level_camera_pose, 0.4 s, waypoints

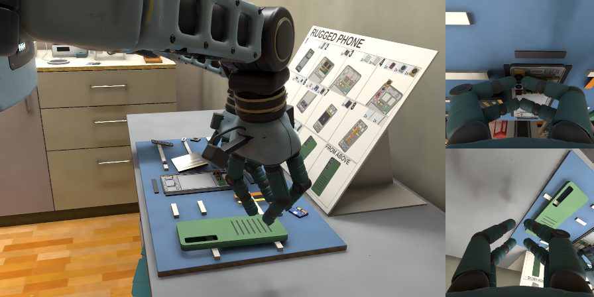R 67 268 489, 14 98 14, -70 0 72, 12, tips 18 -14 131, 19 14 131, -19 14 131, -19 -14 131. L 4 366 800, -25 97 -6, 25 0 -97, 6, tips 19 10 109, 19 -12 109, -19 -7 108, -19 7 108. Base. Camera 384, 1 36 93, 100 -2 0
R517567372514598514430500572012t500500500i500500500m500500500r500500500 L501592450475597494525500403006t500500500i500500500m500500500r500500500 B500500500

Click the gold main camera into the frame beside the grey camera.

R517567372514598514430500572011t500501500i500499500 L501592450475597494525500403004t500500501i500500501m500500501r500500501
